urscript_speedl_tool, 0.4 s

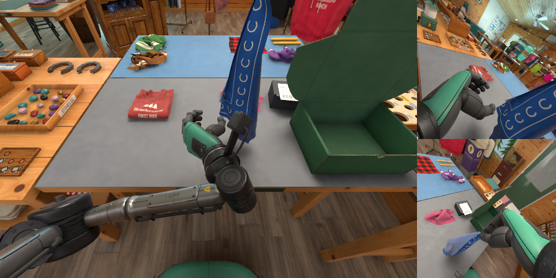R 100 53 397, -2 100 6, 91 -1 42, 0, tips 16 43 124, 19 53 126, 4 48 124, -13 47 122, -28 49 109. L 2 303 328, 29 31 91, 95 0 -30, 40, tips 15 -20 124, 21 -75 125, 4 -75 125, -12 -75 122, -27 -77 110. Base. Head 0 43. Camera 500, 0 76 65, 100 0 0

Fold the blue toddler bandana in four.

speedl(in_tool([0.000, 0.000, 0.000, 0.00, 0.00, 0.00]), a=5) # right
rq_move(255) # right
set_thumb([0.000, 0.000, 0.000]) # right
set_index([0.000, 0.000, 0.000]) # right
set_middle([0.000, 0.000, 0.000]) # right
set_ring([0.000, 0.000, 0.000]) # right
set_little([0.000, 0.000, 0.000]) # right
speedl(in_tool([0.000, 0.000, 0.000, 0.00, 0.00, 0.00]), a=5) # left
rq_move(149) # left
set_thumb([0.000, 0.000, 0.000]) # left
set_index([0.000, 0.000, 0.000]) # left
set_middle([0.000, 0.000, 0.000]) # left
set_ring([0.000, 0.000, 0.000]) # left
set_little([0.000, 0.000, 0.000]) # left
set_base([0.000, 0.000, 0.000])
set_head([0.00, 0.00])
